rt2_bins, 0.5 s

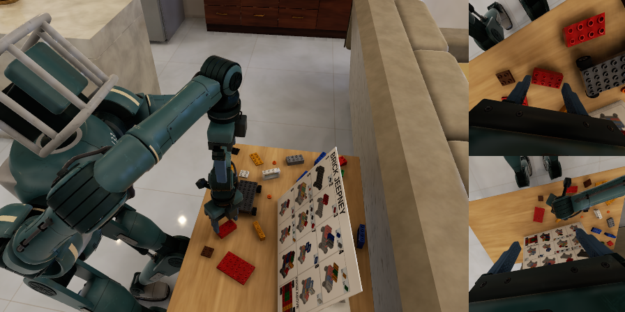R 416 15 402, 0 0 -100, 0 100 0, 110. L 385 79 46, 0 1 -100, 67 74 1, 62. Base. Camera 531 -503 929, -13 70 -70, 99 15 -3

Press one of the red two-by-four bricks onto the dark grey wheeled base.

0 128 128 128 128 128 128 0 128 128 118 127 129 128 111 128 128 128
